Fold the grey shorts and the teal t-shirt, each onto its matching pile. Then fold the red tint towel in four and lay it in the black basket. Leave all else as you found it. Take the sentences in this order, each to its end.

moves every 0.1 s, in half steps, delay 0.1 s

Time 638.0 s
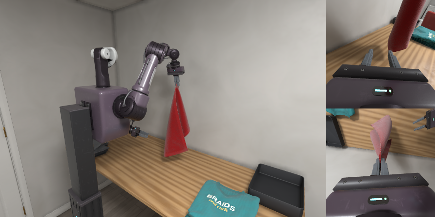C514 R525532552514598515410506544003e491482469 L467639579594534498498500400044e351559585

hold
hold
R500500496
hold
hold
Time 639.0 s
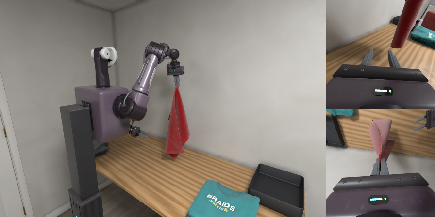C514 R525532552514598515411506544003e491482469 L467639579594534498498500400044e351559585

hold
hold
hold
hold
hold
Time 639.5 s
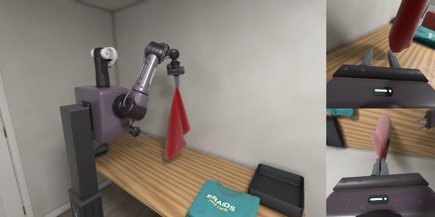C514 R525532552514598515411506544003e491482469 L467639579594534498498500400044e351559585

hold
hold
hold
hold
hold
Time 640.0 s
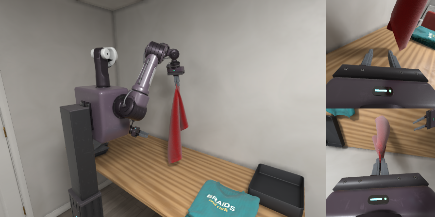C514 R525532552514598515411506544003e491482469 L467639579594534498498500400044e351559585

hold
hold
hold
hold
hold
